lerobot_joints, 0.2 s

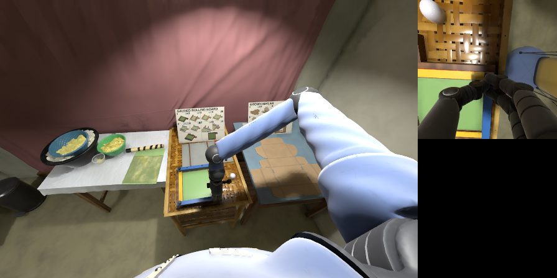R joints 82 29 -122 125 -63 -26 3, 474 -109 90, 1 -1 -100, -100 1 -1, 0, tips 0 -7 175, 15 4 176, -15 4 177. Torso joints 872. Base. Camera 137 -18 935, 69 -11 -72, -16 -99 0
{"j1.pos": 82.0, "j2.pos": 28.8, "j3.pos": -122.4, "j4.pos": 124.7, "j5.pos": -63.5, "j6.pos": -26.3, "j7.pos": 2.7, "grip.pos": 0, "thumb_x.pos": 0.0, "thumb_y.pos": -6.5, "thumb_z.pos": 174.7, "index_x.pos": 15.2, "index_y.pos": 3.8, "index_z.pos": 175.8, "middle_x.pos": -15.2, "middle_y.pos": 3.9, "middle_z.pos": 176.8, "t1.pos": 872.3, "forward.pos": 0.0, "left.pos": 0.0, "turn_left.pos": 0.0}

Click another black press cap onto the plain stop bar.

{"j1.pos": 81.4, "j2.pos": 28.8, "j3.pos": -122.5, "j4.pos": 124.0, "j5.pos": -63.0, "j6.pos": -26.7, "j7.pos": 2.0, "grip.pos": 0, "thumb_x.pos": 0.0, "thumb_y.pos": 14.7, "thumb_z.pos": 162.6, "index_x.pos": 15.2, "index_y.pos": -12.9, "index_z.pos": 168.5, "middle_x.pos": -15.2, "middle_y.pos": -13.2, "middle_z.pos": 167.8, "t1.pos": 872.2, "forward.pos": 0.0, "left.pos": 0.0, "turn_left.pos": 0.0}
